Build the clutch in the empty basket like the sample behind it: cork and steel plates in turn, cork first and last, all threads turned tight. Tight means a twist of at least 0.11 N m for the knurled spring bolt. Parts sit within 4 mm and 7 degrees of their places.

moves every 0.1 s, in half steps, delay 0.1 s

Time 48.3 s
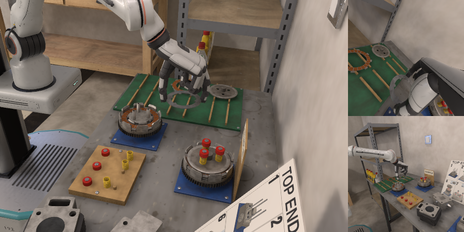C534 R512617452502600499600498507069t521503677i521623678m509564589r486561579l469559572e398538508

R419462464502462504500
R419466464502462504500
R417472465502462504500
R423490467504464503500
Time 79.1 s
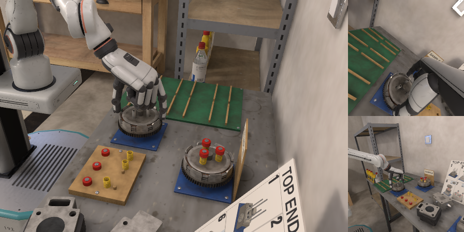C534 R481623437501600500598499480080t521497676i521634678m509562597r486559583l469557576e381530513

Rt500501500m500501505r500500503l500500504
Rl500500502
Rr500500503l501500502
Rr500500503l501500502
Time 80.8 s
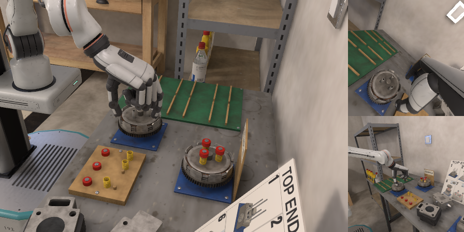C534 R480614421503600499600497497048t522518676i521613677m509562605r486557594l470555585e384535503

R488554411503476496500t501509483i502489481
R493568440501484497500t501506485i502490488
R494566469499490498500t500503492i502491496
R496548489t501506494i501496500
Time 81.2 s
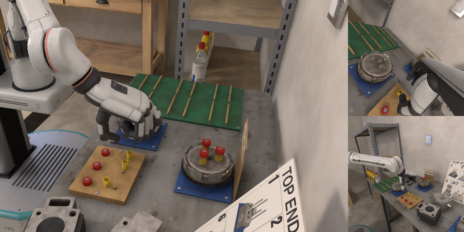C534 R478626404505600502599495513029t523529659i524598656m509562605r486557594l470555585e391549483

R498530496t501511496i500497500
R501516502t500503498i500498499m500500499r500500499
R499508503t500497499i500498500m500500501r499500500
Rt501501499i500499500m500500501
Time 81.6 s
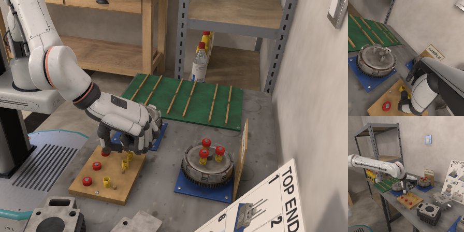C534 R478633403505600501599495514020t523536656i524594656m509562605r486557593l470555585e392552480

Ri500499499
Rt501508498i501494498m500500497r500501497l500501497
Rt500501500i500499500m499500500r501500500l501500500
Rt500503499i500497499m500500499r500500499l501500499
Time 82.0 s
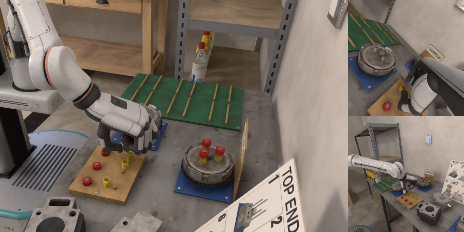C534 R478633403505600501599495514015t524540654i525590655m509562604r486557592l470556583e392551480

Rt500500501i499503501m500500502r500500502l500499502
Rl500500501
hold
hold
R498506501
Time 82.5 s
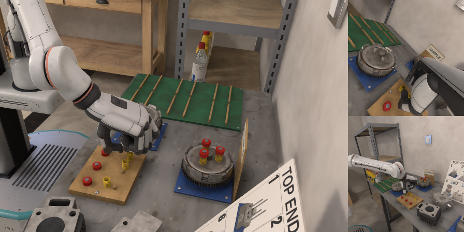C534 R478633403505600501599495514016t524540655i524593656m509562606r486557594l470555585e392551480

R498516501
R497520504499498498500
R497518504
R498514501497500499500
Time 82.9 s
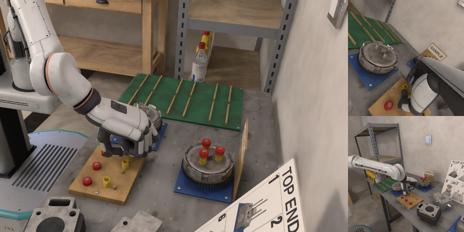C534 R478636403506600501599494515016t524540655i524593656m509562606r486557594l470556585e392552480

R498512501
R499504503
R499498503500500500500
R499496503
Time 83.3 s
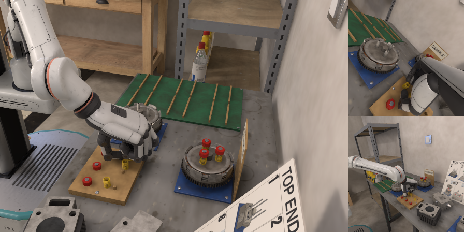C534 R478639403505600500599495514016t524540655i524593656m509562606r486557594l470555585e392552480

hold
Rt500503500i500497500
Rt500505500i500495500
Rt500505500i501495500
Ri501495500
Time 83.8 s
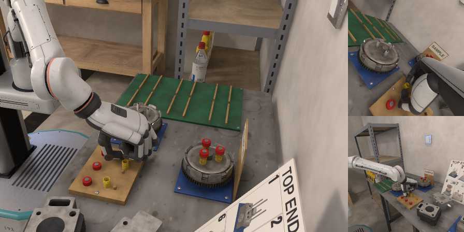C534 R478639403505600500599495514012t524543655i524591657m509562606r486557594l470555585e392552480

Rt500502500i501495500
Rt500502500i500495500
Rt500503500i500495500
Rt500503500i500495500
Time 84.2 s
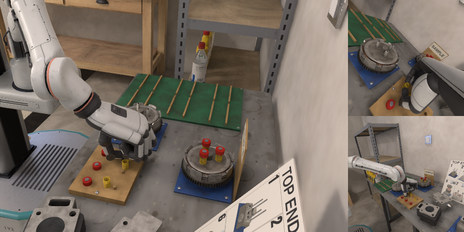C534 R478639403505600500599495514005t524547655i526585657m509562606r486557594l470556585e392552480

Rt500504500i501495500
Rt500500499i500498499
Rt501503498i501497498m500500497r500500497l500500497
Ri501496497m500499495r500500496l501500496
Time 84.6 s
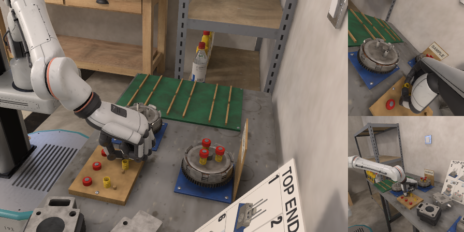C534 R478639403505600500599495514002t524548655i526582658m509562605r486557594l470555585e392552480

Rt501506498i501495498r500500496l501501496
Rt500505498m500500495r500500496l501501496
Rm500500495r500500496l501501496
R499494503r500501496
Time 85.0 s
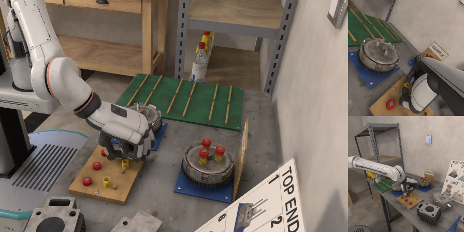C534 R478639403505600500599495514001t525549654i526581657m509561600r486557589l470556580e392552480

R499492503m500500496r500501496l500501497
R499488503m500500496r500501496l500501497
R498484501
R499468503m500501496r499501497l500501497
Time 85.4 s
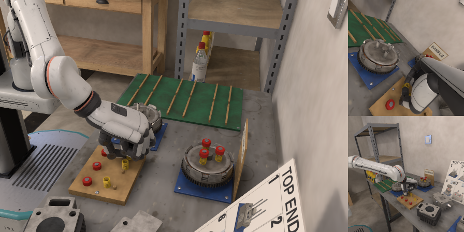C534 R478638403505600500599495514001t524549654i526581657m509561594r486558584l470558576e392552480

R499450510
R501428527t501504499m500502498r500502498l500501498
R502418546m500502498
R503426573500502500500
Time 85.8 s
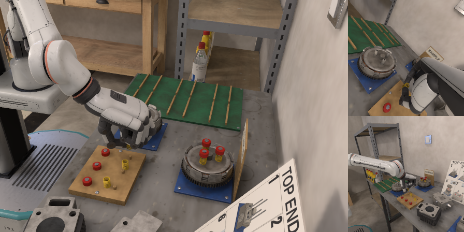C534 R478628405506600500599494514002t524549654i526581657m509563590r486559581l469559573e391549483

R503444594r499502499
R505462606500502500500
R505476609
R504486600503502501500
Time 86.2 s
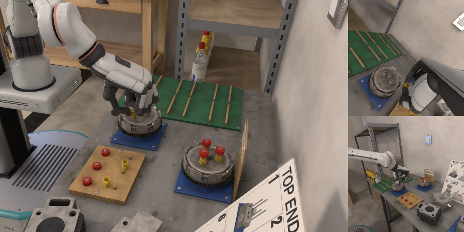C534 R479616424506600499599494513003t524549655i526581657m509564589r486561580l469559572e386537499

R503494580503502501500
R503504551
R500508530
R500508513
